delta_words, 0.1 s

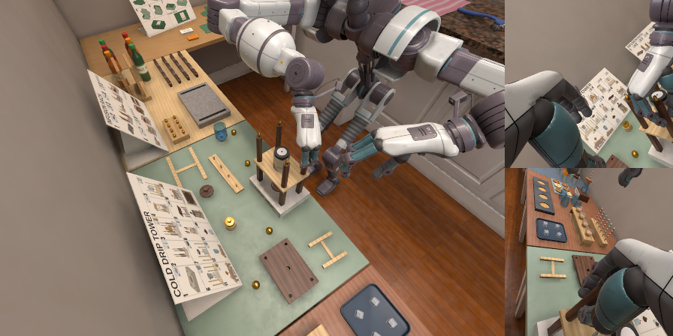R 148 609 462, 2 100 -4, -7 -3 -100, 11, tips 21 40 153, 34 72 155, 9 70 154. L 240 467 320, -34 94 -1, 94 34 1, 69, tips 21 -13 153, 29 -102 155, 5 -103 155. Base. Camera 861, -3 82 58, 100 4 0

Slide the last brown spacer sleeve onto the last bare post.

R down 1 close 1t500501500i500500500m500501500 L right 0 open 1t500500500i500500500m500500500 B500500500
